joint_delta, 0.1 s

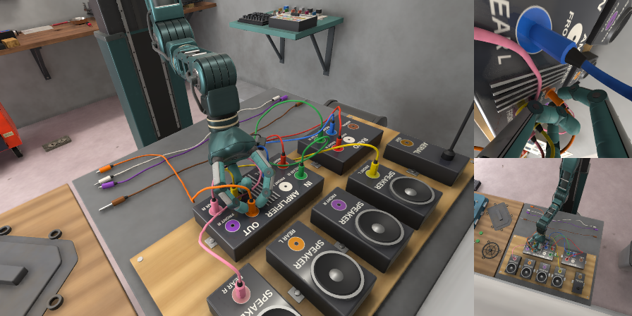R joints 15 16 81 -1 -84 5, 593 -150 63, 75 -27 -60, 57 -21 80, 26, tips 0 29 107, 15 9 147, -15 9 146. Torso joints 747. Base. Camera 851 -366 436, -63 48 -61, 65 76 -8

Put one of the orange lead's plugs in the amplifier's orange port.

R500500501500499500511t500500498i507504501m494504502 B500500500
